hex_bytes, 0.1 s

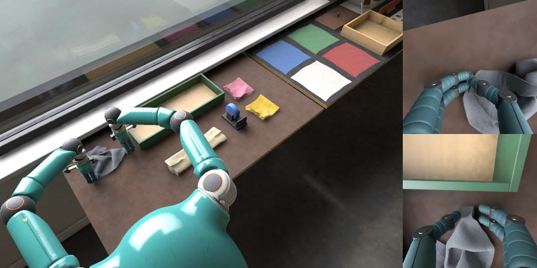R -383 1093 749, -1 100 0, 68 0 -73, 33, tips 0 -26 146, 12 24 147, -12 24 147. L -511 1104 597, 2 100 -1, -41 2 91, 0, tips 0 7 143, 12 -9 145, -12 -8 145. Base. Camera 1119, -2 80 60, 100 2 0

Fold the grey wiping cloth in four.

800800800800800800BD58008008008008008008008008008008047F8800800800FFF80080080080080080080080C801800800800
